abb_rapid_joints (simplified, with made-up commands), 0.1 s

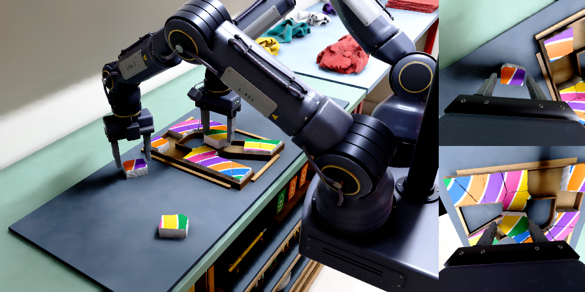R joints -12 53 22 90 -43 58 -33, 474 3 76, 0 0 -100, 100 -1 0, 66. L joints -3 56 -2 67 -21 59 -20, 603 191 56, 0 0 -100, -54 -84 0, 65. Torso joints 527. Base. Camera -104 866 675, 47 -71 -52, -83 -55 -1
T_ROB_R: MoveAbsJ [-12.1,53.3,21.7,89.9,-43.0,57.6,-32.8], v10, fine, tool0;
T_ROB_R: g_MoveTo 66.1;
T_ROB_L: MoveAbsJ [-2.9,55.9,-2.3,67.5,-21.0,58.9,-19.9], v10, fine, tool0;
T_ROB_L: g_MoveTo 64.8;
Set_torso [527.4];
Set_base [0.0,0.0,0.0];

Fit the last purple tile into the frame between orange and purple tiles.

T_ROB_R: MoveAbsJ [-12.0,53.8,21.5,89.9,-43.3,57.2,-32.7], v20, fine, tool0;
T_ROB_R: g_MoveTo 62.3;
T_ROB_L: MoveAbsJ [-2.9,56.2,-2.3,67.5,-21.1,58.6,-19.8], v20, fine, tool0;
Set_base [0.1,0.1,0.0];
